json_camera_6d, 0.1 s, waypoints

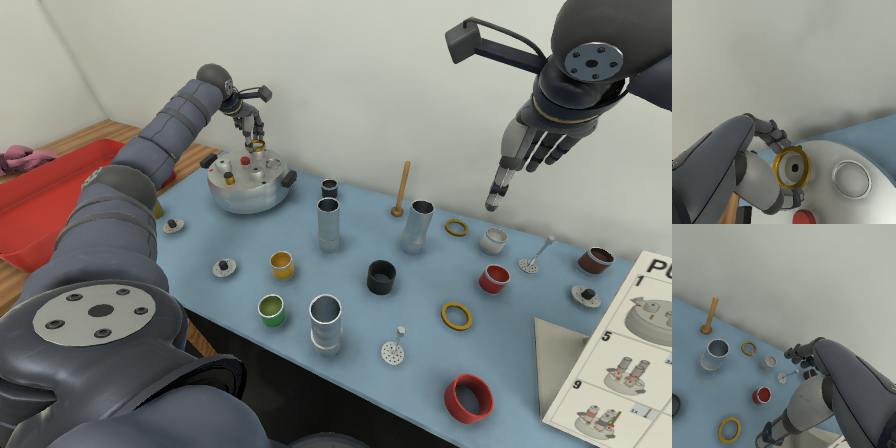R 234 -62 382, 0 71 71, 57 -58 58, 96, tips 15 -12 123, 21 106 124, 4 106 125, -13 107 122, -28 104 102. L -237 -241 800, 0 70 71, -8 71 -70, 53, tips 15 -11 124, 24 -78 125, 6 -78 125, -10 -43 56, -22 -42 51. Base. Head 35 45. Camera 534, 0 -71 -71
{"right": {"position": [0.234, -0.062, 0.382], "rotation": [-0.819, -0.406, 0.405, 0.574, -0.580, 0.578], "gripper": 0.096, "thumb": [0.015, -0.012, 0.123], "index": [0.021, 0.106, 0.124], "middle": [0.004, 0.106, 0.125], "ring": [-0.013, 0.107, 0.122], "little": [-0.028, 0.104, 0.102]}, "left": {"position": [-0.237, -0.241, 0.800], "rotation": [0.996, 0.063, -0.056, -0.084, 0.709, -0.700], "gripper": 0.053, "thumb": [0.015, -0.011, 0.124], "index": [0.024, -0.078, 0.125], "middle": [0.006, -0.078, 0.125], "ring": [-0.010, -0.043, 0.056], "little": [-0.022, -0.042, 0.051]}, "base": [0.000, 0.000, 0.000], "head": [0.612, 0.787]}

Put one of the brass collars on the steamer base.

{"right": {"position": [0.233, -0.062, 0.382], "rotation": [-0.819, -0.407, 0.405, 0.574, -0.580, 0.578], "gripper": 0.096, "thumb": [0.015, -0.012, 0.123], "index": [0.021, 0.106, 0.124], "middle": [0.004, 0.106, 0.125], "ring": [-0.013, 0.107, 0.122], "little": [-0.028, 0.104, 0.102]}, "left": {"position": [-0.236, -0.234, 0.807], "rotation": [0.996, 0.063, -0.057, -0.085, 0.709, -0.700], "gripper": 0.039, "thumb": [0.015, -0.022, 0.123], "index": [0.023, -0.072, 0.125], "middle": [0.006, -0.073, 0.124], "ring": [-0.010, -0.042, 0.056], "little": [-0.021, -0.041, 0.051]}, "base": [0.000, 0.000, 0.000], "head": [0.608, 0.787]}
